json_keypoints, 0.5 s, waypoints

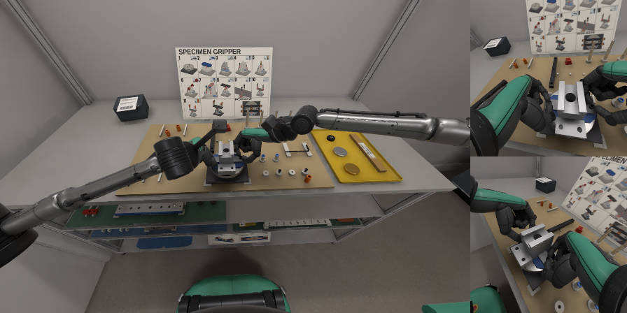R 477 -42 75, -25 38 -89, 83 56 0, 0, tips 18 36 106, 18 58 108, 7 44 74, -10 40 66, -22 39 60. L 478 47 74, 20 -41 -89, -90 -43 0, 0, tips 18 -36 107, 19 -57 109, 6 -43 74, -10 -40 66, -22 -39 60. Base. Head -3 40. Camera 147 -4 455, 67 -4 -75, -5 -100 1
{"right": {"points": [507.0, -86.9, 181.8, 468.8, -47.3, 74.7, 485.5, -36.2, 74.7], "thumb": [17.6, 35.8, 106.2], "index": [18.2, 58.4, 108.4], "middle": [6.5, 43.5, 73.8], "ring": [-9.9, 40.1, 66.0], "little": [-21.7, 39.0, 59.5]}, "left": {"points": [454.1, 96.7, 181.1, 469.1, 42.9, 74.5, 487.1, 51.5, 74.5], "thumb": [17.6, -36.2, 106.6], "index": [18.7, -57.3, 108.6], "middle": [6.4, -43.3, 74.1], "ring": [-9.8, -40.1, 66.1], "little": [-21.6, -38.8, 59.9]}, "base": [0.0, 0.0, 0.000], "head": [-0.052, 0.696]}

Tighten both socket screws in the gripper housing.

{"right": {"points": [507.9, -85.4, 181.6, 469.8, -45.9, 74.5, 486.4, -34.8, 74.5], "thumb": [18.3, 38.6, 104.7], "index": [19.5, 52.3, 106.6], "middle": [6.6, 43.5, 71.8], "ring": [-9.9, 40.1, 64.5], "little": [-20.5, 38.9, 57.3]}, "left": {"points": [454.2, 95.8, 181.8, 469.1, 42.9, 74.7, 487.2, 51.5, 74.8], "thumb": [18.4, -40.4, 104.2], "index": [19.4, -51.6, 105.7], "middle": [6.4, -43.4, 71.5], "ring": [-9.8, -40.6, 63.6], "little": [-20.9, -39.4, 57.4]}, "base": [0.2, 0.1, 0.000]}
